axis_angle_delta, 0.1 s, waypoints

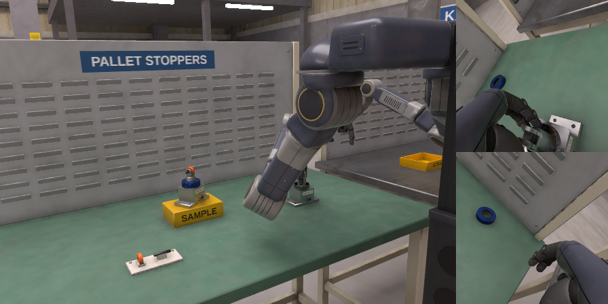R 574 -349 172, -1 0 -100, 98 18 -1, 80, tips 15 -1 125, 24 94 125, 6 94 125, -10 40 66, -21 39 59. L 473 -58 85, -2 -1 -100, -75 66 1, 29, tips 15 -23 124, 24 -67 126, 7 -67 125, -10 -43 56, -22 -42 51. Base. Camera -445 729 455, 86 -47 -22, -48 -87 -4

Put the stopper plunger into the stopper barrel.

right position: 0.0 0.0 0.0; rotation: -1.00 -0.08 0.02 0.1; gripper: 8.0; thumb: 0.0 -0.1 0.0; index: 0.0 0.0 0.0; middle: 0.0 0.0 0.0; ring: 0.0 0.0 -0.1; little: 0.0 0.1 -0.1
left position: 0.0 -0.1 0.1; gripper: 3.5; thumb: 0.0 0.2 0.0; index: -0.1 -0.3 0.0; middle: 0.0 -0.4 0.0; ring: 0.0 0.3 0.5; little: 0.0 0.1 0.3
base: 0.0 0.0 0.0
